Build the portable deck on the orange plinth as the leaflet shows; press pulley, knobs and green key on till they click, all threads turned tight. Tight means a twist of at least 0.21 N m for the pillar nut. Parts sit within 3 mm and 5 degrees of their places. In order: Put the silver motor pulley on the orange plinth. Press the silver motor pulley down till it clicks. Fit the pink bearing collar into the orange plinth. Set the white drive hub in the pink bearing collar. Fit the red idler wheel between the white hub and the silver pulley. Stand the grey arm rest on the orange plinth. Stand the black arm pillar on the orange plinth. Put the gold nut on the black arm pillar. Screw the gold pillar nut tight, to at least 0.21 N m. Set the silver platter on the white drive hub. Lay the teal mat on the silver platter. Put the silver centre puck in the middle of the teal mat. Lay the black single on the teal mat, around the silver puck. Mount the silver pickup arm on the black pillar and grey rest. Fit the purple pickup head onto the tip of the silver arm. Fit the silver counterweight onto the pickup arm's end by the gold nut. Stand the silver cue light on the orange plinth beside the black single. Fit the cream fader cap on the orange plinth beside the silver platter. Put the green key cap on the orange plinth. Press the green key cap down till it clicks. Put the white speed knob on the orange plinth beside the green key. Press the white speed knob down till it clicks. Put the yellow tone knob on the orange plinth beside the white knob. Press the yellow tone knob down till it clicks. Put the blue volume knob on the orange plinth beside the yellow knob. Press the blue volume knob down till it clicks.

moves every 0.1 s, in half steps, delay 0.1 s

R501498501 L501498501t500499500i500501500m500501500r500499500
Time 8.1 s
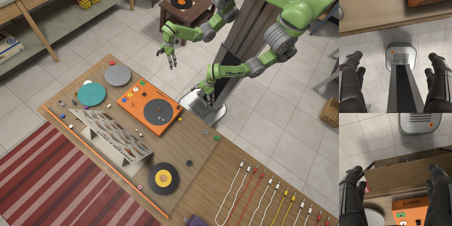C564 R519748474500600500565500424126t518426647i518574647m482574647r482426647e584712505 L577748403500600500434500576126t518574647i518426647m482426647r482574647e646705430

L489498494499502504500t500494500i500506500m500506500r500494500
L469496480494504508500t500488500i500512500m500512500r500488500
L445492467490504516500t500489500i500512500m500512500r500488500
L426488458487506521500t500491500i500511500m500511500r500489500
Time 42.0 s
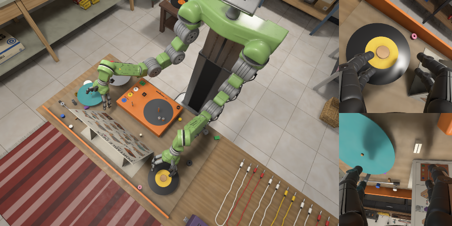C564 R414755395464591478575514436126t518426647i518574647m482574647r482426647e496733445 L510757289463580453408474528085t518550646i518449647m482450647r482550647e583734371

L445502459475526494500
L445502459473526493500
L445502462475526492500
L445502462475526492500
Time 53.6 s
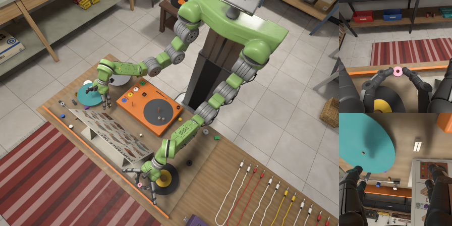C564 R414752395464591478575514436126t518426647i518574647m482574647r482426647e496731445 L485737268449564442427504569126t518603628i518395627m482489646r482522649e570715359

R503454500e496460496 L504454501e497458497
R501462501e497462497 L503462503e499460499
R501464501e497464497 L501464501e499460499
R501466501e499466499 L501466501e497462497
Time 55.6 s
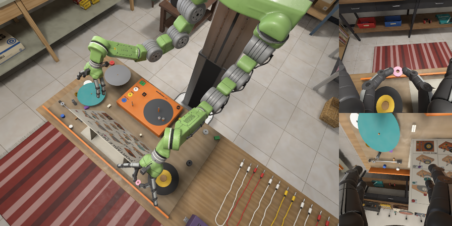C564 R414716395464591478575514436126t518426647i518574647m482574647r482426647e496696444 L485701268449564442427504569126t518603628i518395627m482489646r482522649e570680359

R501474501e499470499 L503474503e499466499
R503484500e501480499 L504486501e500474500
Le501486499
hold
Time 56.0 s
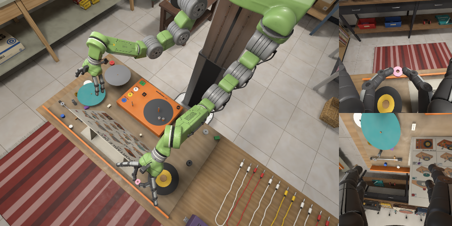C564 R414711395464591478575515436126t518426647i518574647m482574647r482426647e496690445 L485696269449564442427504569126t518603628i518395627m482489646r482522649e570675359

hold
L503496500
hold
B500495500
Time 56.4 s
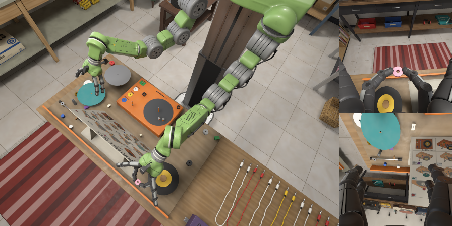C564 R414712395464591478575514436126t518426647i518574647m482574647r482426647e496690445 L485697268449564442427504569126t518603628i518395627m482489646r482522649e570674359

B500484500
B501470501
B501458501
B502450500
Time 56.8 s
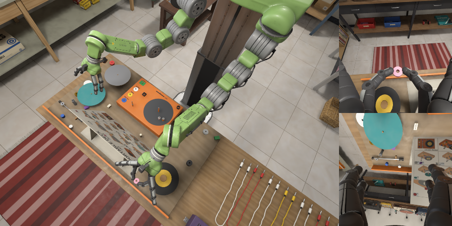C564 R412711397463590478575515436126t518426647i518574647m482574647r482426647e492690448 L483697270449564442427503569126t518603628i518395627m482489646r482522649e565674363

B501447500
B501449500
R507496499 B501455501
B501465501
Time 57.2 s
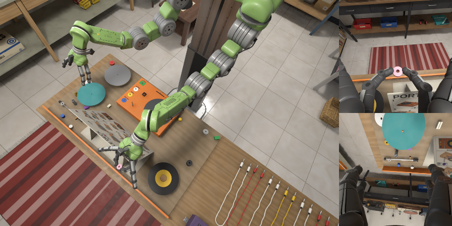C564 R392712411464591478576514436126t518426647i518574647m482574647r482426647e475690461 L463696285449564442427505569126t518603628i518395627m482489646r482522649e549674375

B501478501
hold
hold
hold
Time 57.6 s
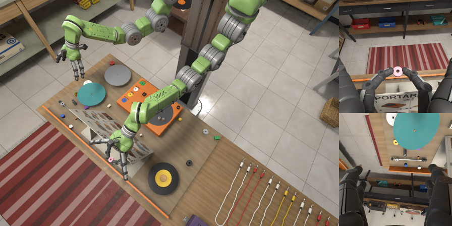C564 R385712417464591477576514436126t518426647i518574647m482574647r482426647e467690466 L456696291449564442427505568126t518603628i518395627m482489646r482522649e541674381

hold
hold
hold
hold
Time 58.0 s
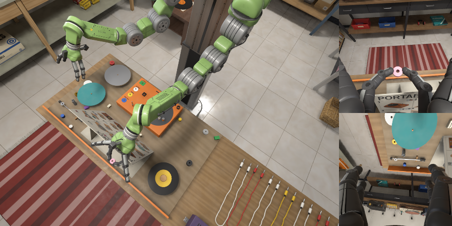C564 R386711416464591478576515436126t518426647i518574647m482574647r482426647e467690466 L457696289449564442427504568126t518603628i518395627m482489646r482522649e541674381

hold
hold
hold
L517506520503494500500
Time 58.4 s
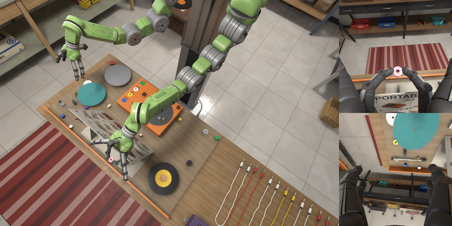C564 R385712417464591478576514436126t518426647i518574647m482574647r482426647e467690466 L456696290449564442427504568126t518603628i518395627m482489646r482522649e541674381

L528516545504488499500
L538526566504484499500
L545530579504480499500
L551536588506476497500
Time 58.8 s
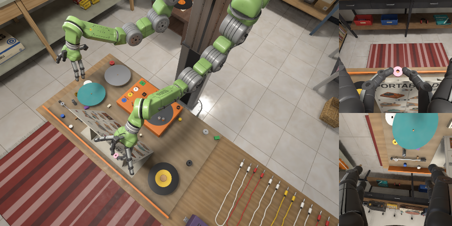C564 R385712416464591478576514436126t518426647i518574647m482574647r482426647e467690466 L461700297453565440423503563126t518603628i518395627m482489646r482522649e544682387

L555538592506472497500
L557540593506472497500
L558542595504472496500
L558540595503472497500
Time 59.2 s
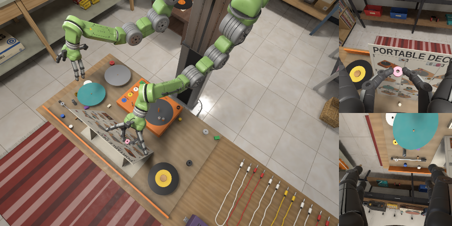C564 R385711416464591478576514436126t518426647i518574647m482574647r482426647e467690466 L473708318466568435412502547126t518603628i518395627m482489646r482522649e552697404

L557540596501470499500
L557540596501470499500
L555542595500472497500
L557542593499472499500
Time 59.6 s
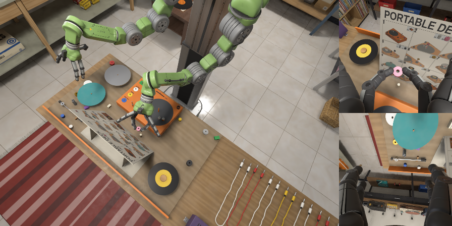C564 R385711416464591478576514436126t518426647i518574647m482574647r482426647e467690466 L483716335478569431405502531126t518603628i518395627m482489646r482522649e558703414

L558542595499472499500
L558540595497470500500
L557542593496470499500
L555542592494472500500
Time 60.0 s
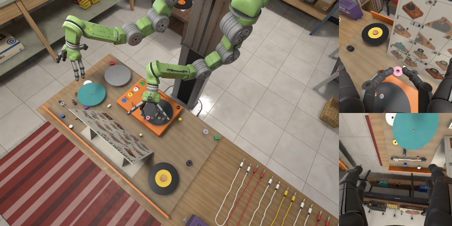C564 R385711416464591478576514436126t518426647i518574647m482574647r482426647e467690466 L495724354492568427401502513126t518603628i518395627m482489646r482522649e568709425

L554538588494474500500
L550534581494476500500
L542532568494480500500
L531536548496486501500
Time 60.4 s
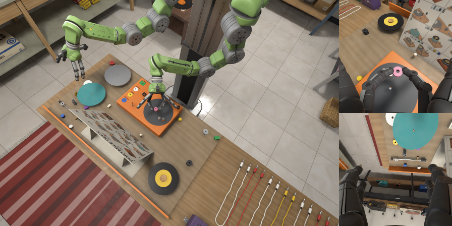C564 R385711416464591478576514436126t518426647i518574647m482574647r482426647e467690466 L505732372505564424400502495126t518603628i518395627m482489646r482522649e576712431

L521538530
L511526514500496500500
hold
hold
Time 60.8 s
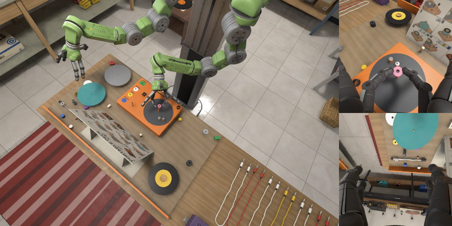C564 R385711416464591478576514436126t518426647i518574647m482574647r482426647e467690466 L510739379509563423401501489126t518603628i518395627m482489646r482522649e580713433

hold
hold
hold
L501502501
L499506501
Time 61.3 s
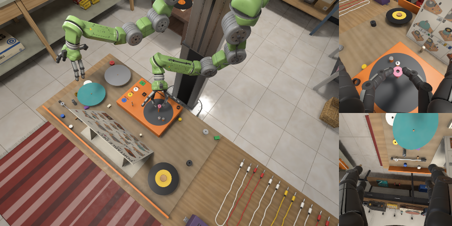C564 R385711416464591478576514436126t518426647i518574647m482574647r482426647e467690466 L510739379510563423401501489126t518603628i518395627m482489646r482522649e580713433

L497508503
L499510501
L503510500
L504512501
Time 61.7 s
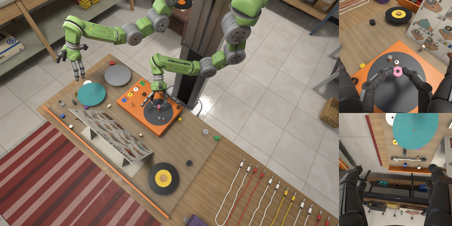C564 R385711416464591478576514436126t518426647i518574647m482574647r482426647e467690466 L509741379510563423401501488126t518603628i518395627m482489646r482522649e579713433

L504510501
L503510500
L503510500
L503512500
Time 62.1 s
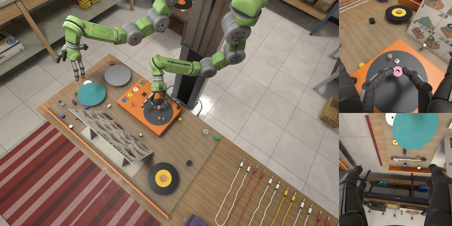C564 R385711416464591478576514436126t518426647i518574647m482574647r482426647e467690466 L509743379510563423401501488126t518603628i518395627m482489646r482522649e579714433

L503512500
L503512500
L504510501
L504510501
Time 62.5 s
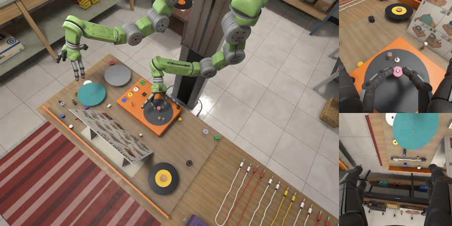C564 R385711416464591478576514436126t518426647i518574647m482574647r482426647e467690466 L509746379510563423401501488126t518603628i518395627m482489646r482522649e580715433

L503510500
L503510500
L501510501
L501510501
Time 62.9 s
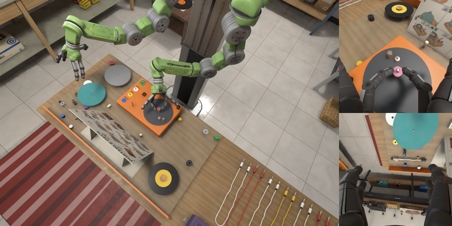C564 R385711416464591478576514436126t518426647i518574647m482574647r482426647e467690466 L509748379510563423401501488126t518603628i518395627m482489646r482522649e580715433

L503510500
L503512500
L504512501
L504510501
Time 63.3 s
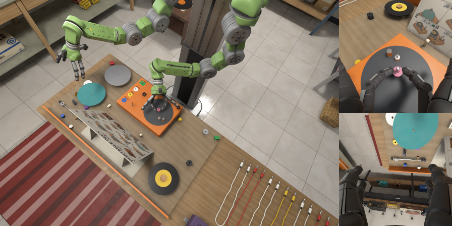C564 R385711416464591478576514436126t518426647i518574647m482574647r482426647e467690466 L509751379510563423401501489126t518603628i518395627m482489646r482522649e580716433

L503510500
L503512500
L503512500
L503510500
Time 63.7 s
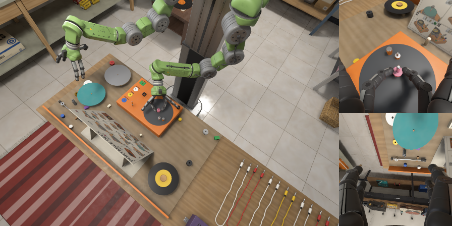C564 R385711416464591478576514436126t518426647i518574647m482574647r482426647e467690466 L509753379510563423401501488126t518603628i518395627m482489646r482522649e580716433

L501510501
L501510501
L503508500
hold
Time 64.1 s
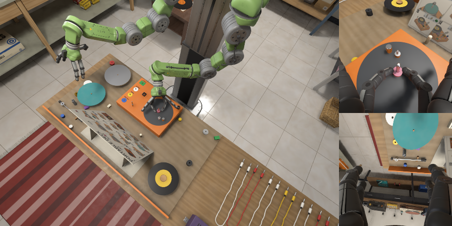C564 R385711416464591478576514436126t518426647i518574647m482574647r482426647e467690466 L509755379510563423401501488126t518603628i518395627m482489646r482522649e580717433

hold
hold
Lt500482513i500505505m500495499r500507500
Lt500481513i500509508
Li500509508
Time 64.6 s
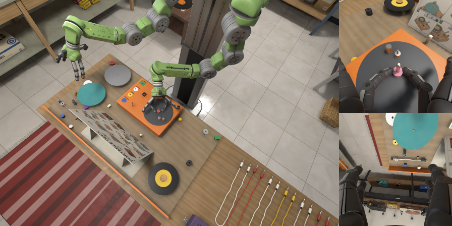C564 R385711416464591478576514436126t518426647i518574647m482574647r482426647e467690466 L509756379509563423401501489126t518590638i518398630m482487645r482525649e580717433

Lt500483509i500510508m500494500r500506500
Lt500483508i500510508m500493501r500504499
Lt500483507i500510507m500492501
Lt500485505i500511507m500492501r500501498
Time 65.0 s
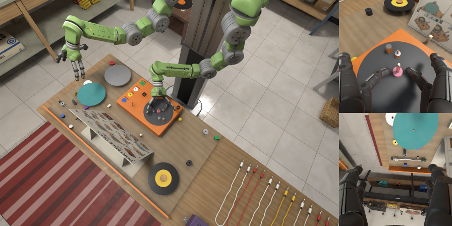C564 R385711416464591478576514436126t518426647i518574647m482574647r482426647e467690466 L509756379509563423401501489126t518573647i518408638m482481646r482531648e580717433

Lt500488503i500511506m500492501
Lt500489502i500508504m500492500
Lt500492501m500494500
Lt500492500i500498499m500496500
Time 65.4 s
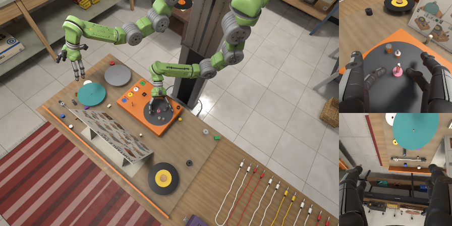C564 R385711416464591478576514436126t518426647i518574647m482574647r482426647e467690466 L509756379509563423401501489116t518558651i518425648m482472646r482531647e580717433

Lt500493500
Lt500493499i500495498
Lt500492499
L501500501t500492499i500498499
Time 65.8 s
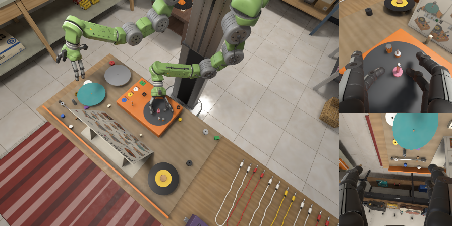C564 R385711416464591478576514436126t518426647i518574647m482574647r482426647e467690466 L509756379509563423401501489109t518548651i518424647m482469646r482531647e580717433

Lt500492498i500502500
Lt500492498i500503501
Lt500493498i500504502
Lt500493498i500508503
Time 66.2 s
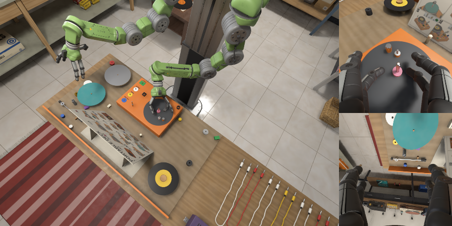C564 R385711416464591478576514436126t518426647i518574647m482574647r482426647e467690466 L509756379509563423401501489097t518538649i518425648m482469646r482531647e580717433

Li500506502
R503508506503494500500t500505500i500495500m500495500r500505500 L503490500t500496499i500505498
R503528514510484499500t500511500i500489500m500489500r500511500 L503474500i500506496
R501544521516474496500t500512500i500489500m500489500r500511500 L501466499507500501500i500505497
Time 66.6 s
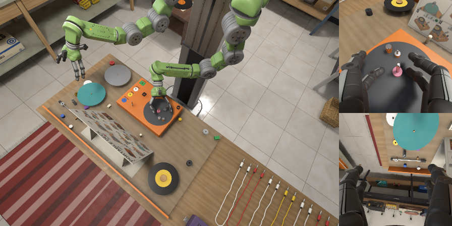C564 R385714418466591479579516440121t518431647i518568647m482568647r482432647e467691467 L509754379509563423401501489081t518532647i518435649m482469646r482531647e580716433

R500550525517470494500t500510500i500489500m500489500r500511500 L500466497518500501500i500506498
R500552525517470494500t500507500i500489500m500489500r500511500 L499474496528500503500i500510499
R501552524517468494500t500505500i500489500m500489500r500511500 L496478499535498504500i500511500
R501552524517468494500t500505500i500489500m500489500r500511500 L494482497535498504500i500511500
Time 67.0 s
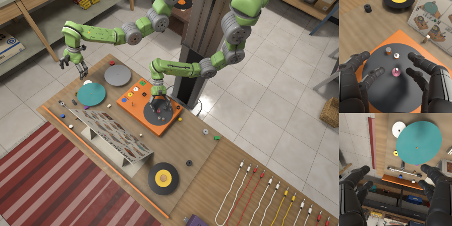C564 R385724422473595483589518458098t518442647i518556647m482556647r482444647e466691468 L508749379508573433401501489072t518531647i518443647m482469646r482531647e579715432

R501552524516468493500t500506500i500489500m500489500r500511500 L493482496535500504500i500512500
R503552525514468494500t500507500i500490500m500490500r500510500 L490484496537500506500i500512500
R500552525514468494500t500508500i500496500m500496500r500504500 L490484496537500506500i500512500
R501554527513468493500t500509500i500496500m500496500r500504500 L490484496537500506500i500512500
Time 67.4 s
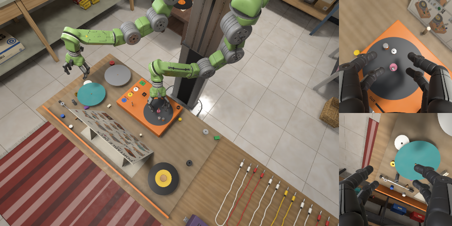C564 R385735427481597488597517482079t518449647i518544647m482544647r482456647e464692469 L506746378506588454401501489058t518531647i518457647m482469646r482531647e575711429

R501552524511468492500t500498500i500498500m500498500r500502500 L490486496535500504500t500498500i500501500m500502500r500498500
R501552524511468492500t500505500i500485498m500485498r500515498 L489486494535500504500t500493498i500505499m500508498r500491498
R501552524511466492500t500499500i500499500m500499500r500501500 L489488494537500503500t500500499i500504500m500499500r500501500
R500552525511466492500t500504500 L487488493537500506500t500502500i500506500r500502500
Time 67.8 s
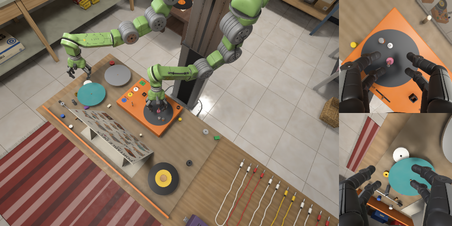C564 R385747432489599493599511506066t518454647i518536646m482536646r482464646e462692470 L503744378503597477401501489048t518527646i518464646m482473646r482527646e569707424

R503552525510468490500t500503499i500501500m500501500r500499500 L489488494537500506500
R501548524508470492500i500503500m500503500r500497500 L493490496528500506500
R503544523508470492500t500502500 L497494497514500503500
R503532517506478494500
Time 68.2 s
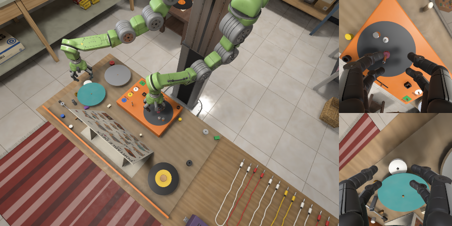C564 R385758437498600498596503529065t518458646i518539647m482539647r482461647e458691470 L500742378500600500401500489046t518531646i518469647m482469646r482530646e564702417

hold
R503500503500498500500
L504498501
hold
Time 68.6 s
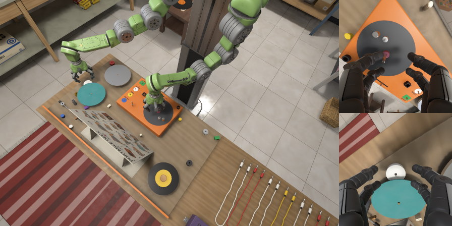C564 R385761439500600500593500537067t518458647i518541647m482541647r482459647e456689470 L500742378500600500401500489046t518531646i518469647m482469646r482531646e564702417

R504508501
R504524501
R504538501
R501542501
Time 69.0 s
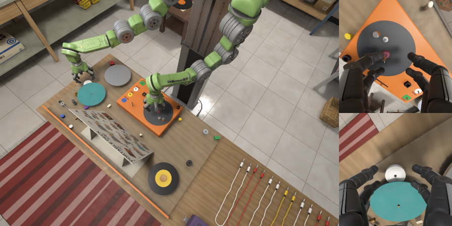C564 R385765439500600500593500536067t518458647i518541647m482541647r482459647e455690470 L500742378500600500401500489046t518531646i518469647m482469646r482531646e564702417

R501536501
R504530501
R504518501
hold
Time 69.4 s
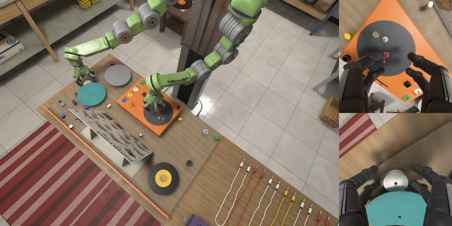C564 R385772439500600500593500536067t518458647i518541647m482541647r482459647e454690469 L500742378500600500401500489046t518531646i518469647m482469646r482531646e564702417

hold
hold
Rt500506500i500494500m500494500r500506500
R503498500t500511500i500489500m500489500r500511500
Rt500512500i500489500m500489500r500511500
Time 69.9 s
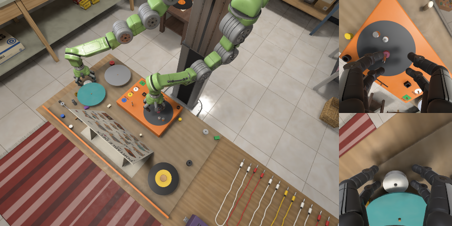C564 R385773439500600500593500536062t518461647i518539647m482539647r482461647e454691469 L500742378500600500401500489046t518531646i518469647m482469646r482531646e564702417

R503498500t500505499i500492499m500492499r500508499
Rt500509497i500485496m500483496r500517496
Rt500515495i500477492m500473492r500527492
Rt500516495i500478492m500471491r500528491
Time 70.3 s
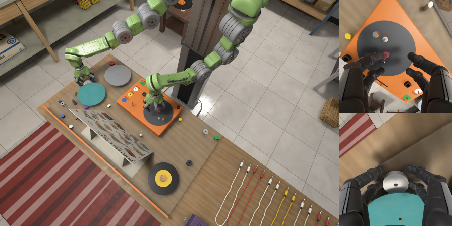C564 R384773439500600500593500536035t518473645i518524645m482533647r482467647e453691469 L500742378500600500401500489046t518531646i518469647m482469646r482531646e564702417

Rt500508498i500488497m500474493r500525493
R500496511t500489504i500517506m500496500r500504500
R493494527m500495500
R490476535r500505500
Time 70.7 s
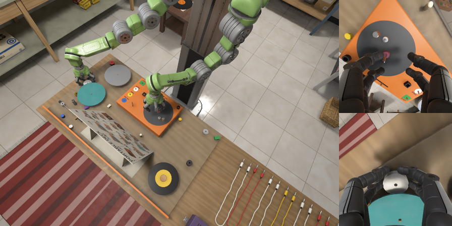C564 R384773440500600500593500536022t518478645i518516644m482533647r482467647e453691469 L500742378500600500401500489046t518531646i518469647m482469646r482531646e564702417

R493446527500498500500m500493500r500507500
R497414514500492500500m500492499r500508499 L513502493
R503394503500486500500m500491499r500509499 L528510477
R518390493500482500500m500490498r500509498 L545518460
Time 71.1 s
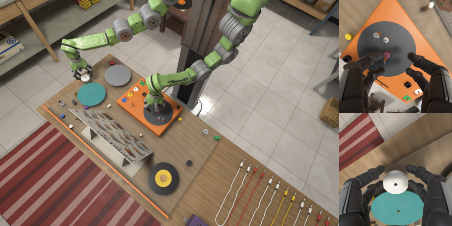C564 R382761445500600499592500540041t518471646i518528646m482533647r482467648e454690472 L501743377500600500401500489046t518531646i518469647m482469646r482531646e564702417

R541398479501482499500m500489498r500510498 L557524446
R565416466501482499500m500489498r500511498 L565530441
R586440456501482499500m500488498r500512498 L571530435
R600464450501480499500e562502489 L568530438e514510492
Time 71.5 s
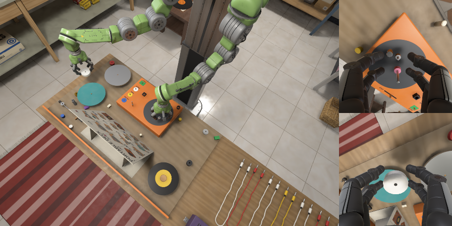C564 R391742440499600499586501551041t518471646i518529646m482533647r482467647e460688472 L513748366500600500401500489046t518531646i518469647m482469646r482531646e569705415

R605480446501480499500m500487497r500513497 L562528443e514514483
R606490445500480497500m500486497r500514497 L551522452e510512484
R607498446501480496500m500485497r500515497e534510494 L542518460e510506487
R606498448501480499500 L530510473
